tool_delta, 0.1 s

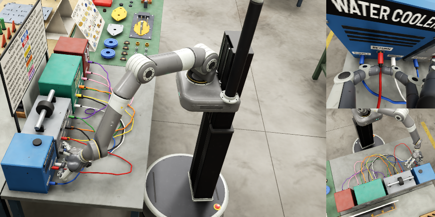R -351 1412 1071, -65 74 15, 7 -14 99, 2, tips 0 -14 159, 30 125 157, 0 11 161, -30 125 157. Base. Camera 1490, 6 67 74, 100 -9 0

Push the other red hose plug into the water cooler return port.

R506501501500500500498t500504497i500494505m500492496r500494505 B500500500
